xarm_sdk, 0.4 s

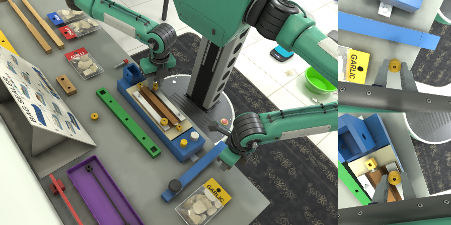R 439 66 94, 0 0 -100, -94 35 0, 24. L 472 431 51, -1 0 -100, -100 -1 1, 23. Base. Camera 966 497 854, -50 -33 -80, -68 72 13
right.set_servo_cartesian([438.8, 66.1, 93.9, -179.8, 0.1, -110.7])
right.set_gripper_position(189)
left.set_servo_cartesian([472.4, 430.6, 50.8, 179.3, -0.1, -89.5])
left.set_gripper_position(178)
base.move(0.0, 0.0, 0.0)

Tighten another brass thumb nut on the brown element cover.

right.set_servo_cartesian([438.7, 66.1, 94.4, -179.8, 0.0, -165.5])
right.set_gripper_position(0)
left.set_servo_cartesian([472.3, 430.4, 51.3, 179.4, -0.1, -89.5])
left.set_gripper_position(0)
base.move(0.0, -0.1, 0.0)
